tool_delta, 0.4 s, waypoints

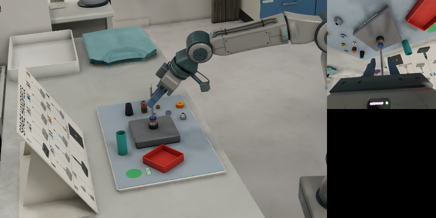R -68 719 1430, -62 77 16, -26 -1 -97, 35. Base. Camera 852, -2 47 88, 100 5 0

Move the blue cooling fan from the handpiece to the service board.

R527500540 B500500500
